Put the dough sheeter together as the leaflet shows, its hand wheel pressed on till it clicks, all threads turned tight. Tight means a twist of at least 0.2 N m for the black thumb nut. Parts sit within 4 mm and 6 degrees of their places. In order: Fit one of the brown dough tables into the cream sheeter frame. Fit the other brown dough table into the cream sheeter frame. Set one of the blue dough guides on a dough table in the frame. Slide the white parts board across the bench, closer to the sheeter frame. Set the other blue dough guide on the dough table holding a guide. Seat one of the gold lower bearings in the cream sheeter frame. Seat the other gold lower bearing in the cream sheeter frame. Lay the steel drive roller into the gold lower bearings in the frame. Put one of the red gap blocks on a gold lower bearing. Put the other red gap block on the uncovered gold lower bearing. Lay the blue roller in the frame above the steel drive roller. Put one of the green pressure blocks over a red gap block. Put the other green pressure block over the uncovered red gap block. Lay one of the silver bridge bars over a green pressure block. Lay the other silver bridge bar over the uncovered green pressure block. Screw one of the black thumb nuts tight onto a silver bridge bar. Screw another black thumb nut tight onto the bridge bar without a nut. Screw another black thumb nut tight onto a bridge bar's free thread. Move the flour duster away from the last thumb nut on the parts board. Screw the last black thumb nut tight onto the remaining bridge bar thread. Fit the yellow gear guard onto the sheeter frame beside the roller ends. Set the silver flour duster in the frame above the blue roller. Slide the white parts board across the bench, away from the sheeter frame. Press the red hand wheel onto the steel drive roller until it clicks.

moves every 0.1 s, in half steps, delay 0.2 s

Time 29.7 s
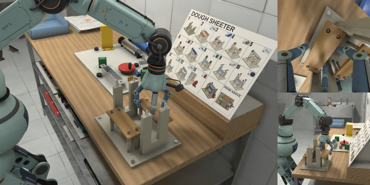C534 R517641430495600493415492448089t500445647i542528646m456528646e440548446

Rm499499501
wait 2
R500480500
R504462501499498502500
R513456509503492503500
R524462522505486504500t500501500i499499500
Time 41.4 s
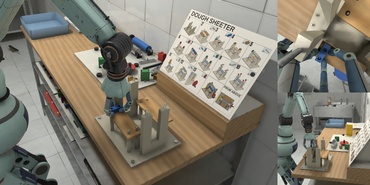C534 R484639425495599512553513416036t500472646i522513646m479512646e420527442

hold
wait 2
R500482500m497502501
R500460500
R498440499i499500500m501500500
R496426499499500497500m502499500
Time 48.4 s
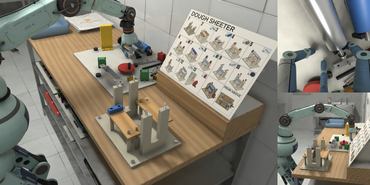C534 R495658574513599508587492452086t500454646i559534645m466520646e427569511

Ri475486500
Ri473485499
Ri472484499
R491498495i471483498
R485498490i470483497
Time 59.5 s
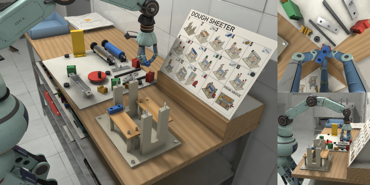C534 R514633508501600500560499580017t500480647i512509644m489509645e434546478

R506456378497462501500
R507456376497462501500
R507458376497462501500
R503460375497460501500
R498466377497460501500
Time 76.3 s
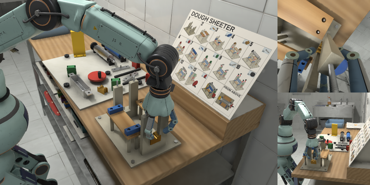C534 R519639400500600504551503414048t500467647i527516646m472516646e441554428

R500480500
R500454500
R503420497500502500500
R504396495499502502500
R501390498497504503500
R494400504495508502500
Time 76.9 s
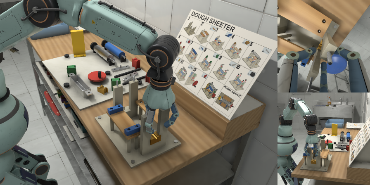C534 R519626400500600504550503413048t500467647i527516646m472516647e439551428

R485418516496512500500
R475442531496516500500
R460462553496522500500
R448476574496528499500
R435490595494532498500
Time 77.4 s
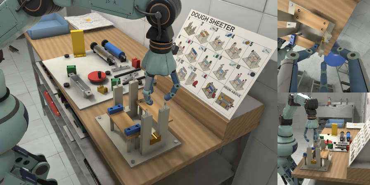C534 R515605405500600500540500408049t500467647i527516646m472516647e432539434

R429504606494536498500
R425514611497538497500
R425522611499538497500
R426530609499536497500
R427540605501536496500
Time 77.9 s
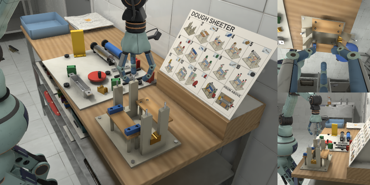C534 R497605431503600496509496401049t500467647i527516646m472516647e411520451

R431554602503536497500
R434566594504536500500
R438574588504536501500
R442580585506536502500
R444586585506536502500
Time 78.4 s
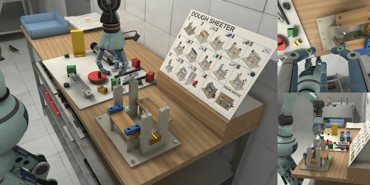C534 R479619459504600496475497403049t500467647i527516646m472516647e400515459

R449586581506534502500
R458588576504532501500
R468584571504532501500
R481564555504524501500
R490544537502516501500
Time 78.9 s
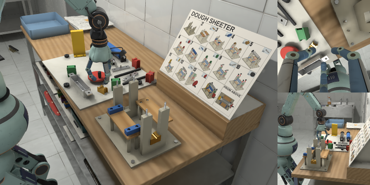C534 R464645484501600499443500418049t500467647i527516646m472516647e406519468

R495522518503508499500
R499506504
hold
R501498498500500500500
hold
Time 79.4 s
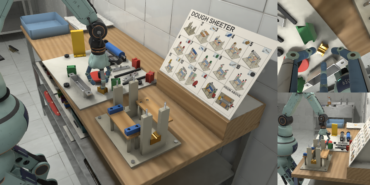C534 R463651489501600500437501422049t500467647i527516646m472516647e409522471

hold
R500500500
hold
R500504500
R500520500
R500536500
R500538500499500502500
R502530501
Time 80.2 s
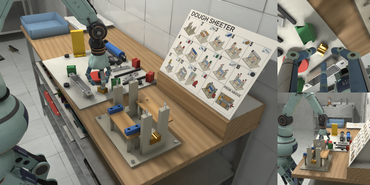C534 R463654489501600500437501422049t500467647i527516646m472516647e412524472

R500516500
hold
hold
R500500500t500506500i496498500m504498500
hold
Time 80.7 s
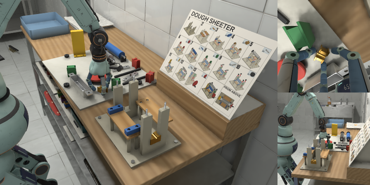C534 R463659489500600500437500422049t500467647i527516646m472516647e415526473

Rt500506500m504498500
Rt500506500i496498500m504497500
Rt500501499i497498500m504497500
Ri496498500m504497500
Rt500504499i497498499m503498499
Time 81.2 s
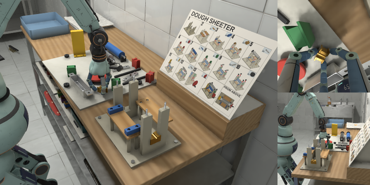C534 R463659489500600500437500422037t500474647i523514646m477514647e415526473

Rt500510497i494496497m507496496
Rt500513496i490494495m511494495
Rm510492495
R500500500i494494497
Rt500511496i497494498m507490496
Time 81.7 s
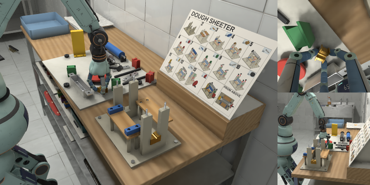C534 R463659489500600500437500422030t500476646i517512644m481514646e415526473

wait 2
R500480500i498494498m506489495
R501458498500496500500
R499436491500484500500
R498422482502468501500
R502428477501450503500i498495499m505489497
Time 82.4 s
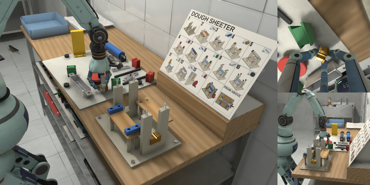C534 R463653488501600500439500421029t500475647i517511644m481513645e410522470

R509444476499438502500
R516456474500430500500
R519464473500426500500
R519468473500424500500i499495499m505489496
R519470473500422500500
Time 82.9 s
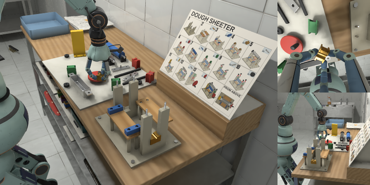C534 R465637482500600500488500401029t500475647i516511645m481512646e402517465

R519472473500424500500
R519474473500424500500
R521474474500422500500t500512495i500494499
R521474474500422500500
R521474474500422500500
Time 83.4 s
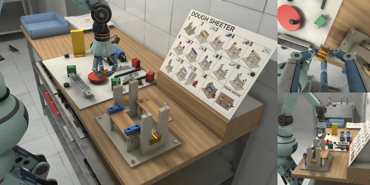C534 R471629474500600500563500422030t500475647i517511645m480512646e401516462

R520474476500424500500
R521474474500422500500
R519474473500422500500
R519474473500422500500i501494499m504489496
R521474474500424500500
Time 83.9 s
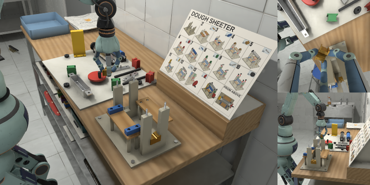C534 R476622466501600500599499484030t500474647i517510645m481512646e401516460

R521476474498424499500
R521476474498422499500
R521474474500422500500
R519474473500422500500
R519474473498422499500
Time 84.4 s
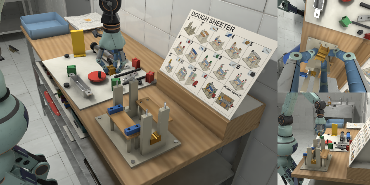C534 R481616460501600499588499547030t500474647i517510645m481512645e402516458

R520476476498424499500
R521478474500424500500
R521478474500422500500
R519478473498424499500
R519482473498424499500
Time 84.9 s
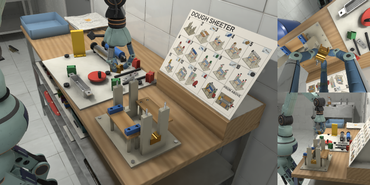C534 R487609452502600500534499594030t500474647i517510645m481512645e405517456

R518490477498426499500
R518498477498430499500
R512514481498446499500
R507528488500460500500
R504538495500478500500
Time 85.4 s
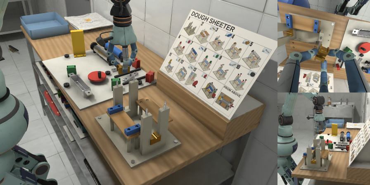C534 R492607446503600499468501595030t500474647i517510645m481512645e408519454

R503540499t500514494m503490497
R500526500
hold
hold
hold
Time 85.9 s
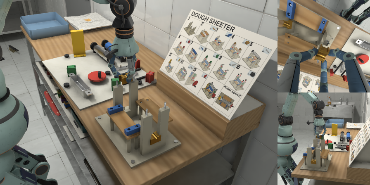C534 R493615444503600500455501589030t500474647i517510645m481512645e411520453

hold
R500500500497498501500
R499506502495498502500
R500510504492500503500
R500510504492500503500
R501510503495500502500
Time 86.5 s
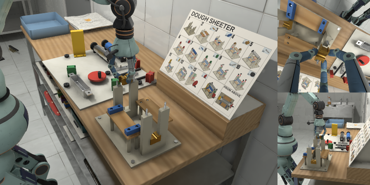C534 R493617445501600496454504589030t500474647i517510645m481512645e412521454

R500510500
R500510500
R500510500
R500508500
hold
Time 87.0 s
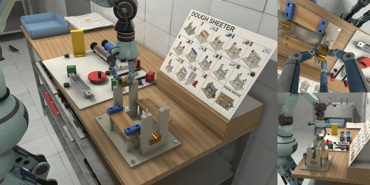C534 R493619445500600494455505589030t500474647i517510645m481512645e413522455

hold
hold
R500516500
R500536500
R500550500
R500554500
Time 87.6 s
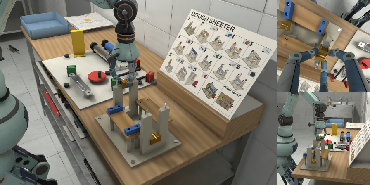C534 R493623445500600494455505589030t500474647i517510645m481512645e415523454

R500556500
R500554500
R500544500
R499530502
R499514502
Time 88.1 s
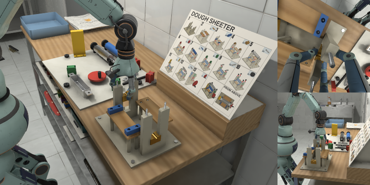C534 R493637445500600494455505589030t500474647i517510645m481512645e421527454

R500504500
hold
hold
R500500500500500500500
hold
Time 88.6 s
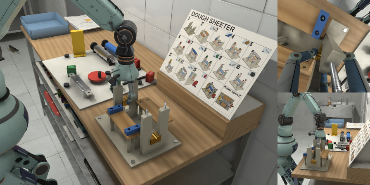C534 R493640445501600495455505589030t500474647i517510645m481512645e422528454

hold
hold
R500500500500500500500
hold
hold
hold
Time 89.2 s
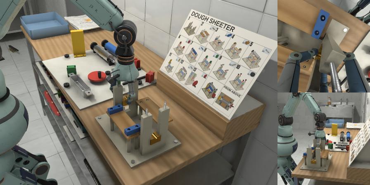C534 R493640445501600495455505589030t500474647i517510645m480512645e421528454

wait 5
Rt500508497i500497499m502495498
Rt500501500i500499500m500499500
Rt500498500i502501500m498501500
Rt500496500i504502500m496502500
Rt500494499i508504500m493503500
Ri508504501m493503501
Rt500497500m495502501
Ri504502501
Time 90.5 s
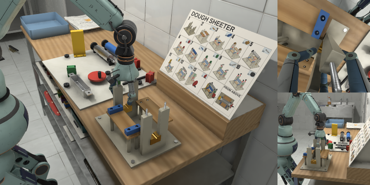C534 R493640445501600495455505589046t500467646i525514645m473516646e421528454

hold
hold
R500484500497500501500t500501500
R499464502
R499444502
R498432499
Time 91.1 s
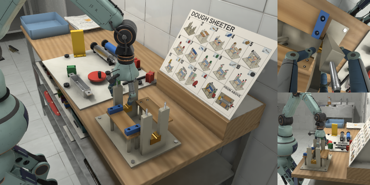C534 R493637445501600494455506589048t500467647i527516646m472516646e420526454

R498426499
R497426501
R494438510499496502500
R488450521500492500500
R477468538500486500500
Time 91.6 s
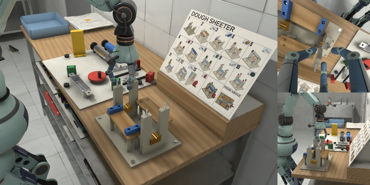C534 R492618445501600494455506589048t500468647i527516646m472516646e412521455

R468482554502478501500t500498500i503501501m498501500
R463496578502470501500
R463508595502464501500t500495500i505503500m496502500
R464518604502462501500
R467522603502462501500t500495500i504503500m495503500
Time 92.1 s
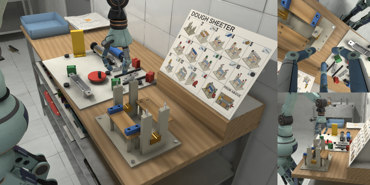C534 R485613461502600495438505578052t500466647i530517647m471517646e403516460

R467526601504462501500t500496500i503502500
R467528603504460501500t500495500i504503500m495503500
R467528603504460500500t500496500i504502500m496502500
R469528604503460499500t500495500i505503500m495503500
R468528606503460499500t500496500i504502500
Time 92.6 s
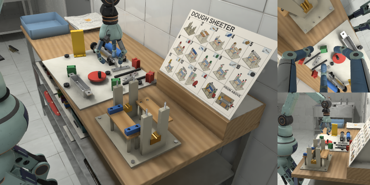C534 R476619489503600497413504550066t500459647i535520646m465520647e401517468

R469528604503462499500t500495500i505503500m495503500
R471528604504462500500t500495500i504502500
R468528606504460500500t500495500i505503500m495503500
R469528604503460499500t500495500i504502500
R469528604503460499500t500495500i505503500m495503500
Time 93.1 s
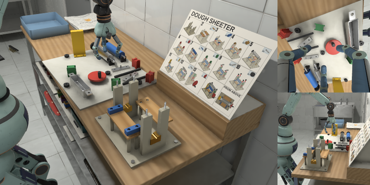C534 R467627518505600500401505515080t500452647i541524646m459524647e402520478

R471528604503460499500t500496500
R468530610503460497500t500497500i503502500m497502500
R467532614501458496500m498501500
R466532616501456496500
R466530609503458497500
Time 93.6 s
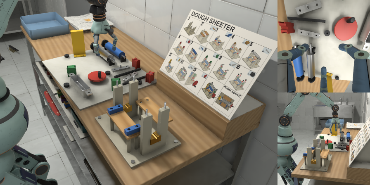C534 R457636551507600502404507472092t500446647i547527647m453527647e405528493

R470528600503462497500
R478520575501472498500
R485514550501482498500
R493506523503492499500
R498502506
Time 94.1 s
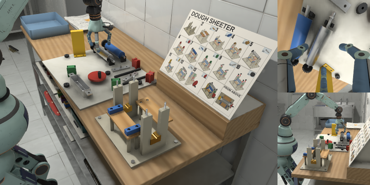C534 R451642573508600505416509446093t500445647i547527647m453527647e404538507

hold
R503500499500500500500
hold
R500500500
hold
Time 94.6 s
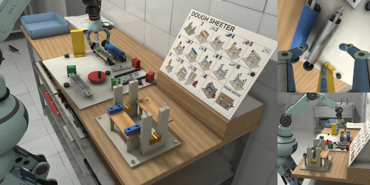C534 R450643575508600506418510444093t500445647i547527647m453527647e404539507

hold
R500516500500498500500
R500534500
R500548500
R500550500
R500540500
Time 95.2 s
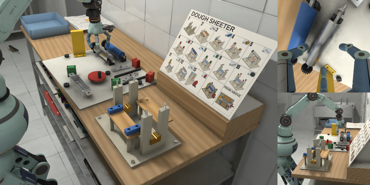C534 R450649575508600506418509443093t500445647i547527647m453527647e406541509

R499528497
R498514499
R500506500
hold
Rt500505500i496497500m504498500
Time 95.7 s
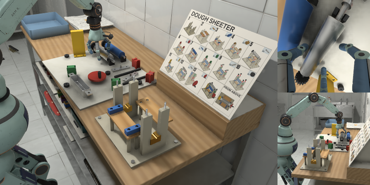C534 R450656575508600506418510443093t500445647i547527647m453527647e407544511

hold
Ri496497500m504498500
Rt500505500i495498500m504497500
Ri495498500m504497500
Rt500505500i496498500m504497500
Rt500499500i496497500m504498500
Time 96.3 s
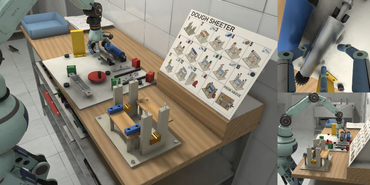C534 R450656575508600506418510443081t500451647i542524647m457524647e407544511

Ri496497500m505498500
Ri496497500m505498500
Ri496498500m504498500
Ri496498500m504497500
Ri496498500m504497500
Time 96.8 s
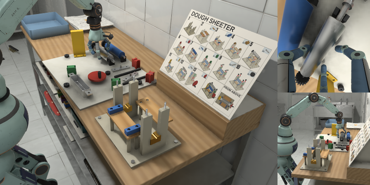C534 R450656575508600506418510443072t500451647i536520647m464521647e407544511

Ri496498500m504497500
Ri496498500m505498500
Ri496498500m505498500
Ri496497500m505498500
Ri496497500m504497500
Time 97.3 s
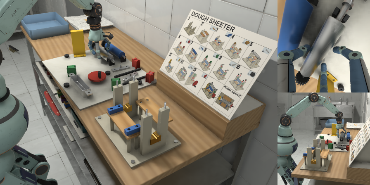C534 R450656575508600506418510443064t500451647i531518647m470518647e407544511

Ri496498500m504497500
Ri496498500m504497500
Ri496498500m505497500
Ri496498500m505498500
Ri496498500m505497500
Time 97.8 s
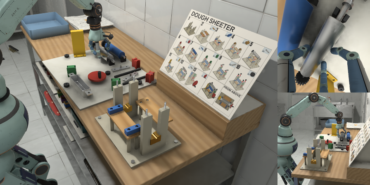C534 R450656575508600506418510443053t500451647i524514647m477513647e407544511

Ri496498500m505497500
Ri496497500m505497500
Ri496497500m505497500
Ri496497500m505497500
Ri495498500m505497500
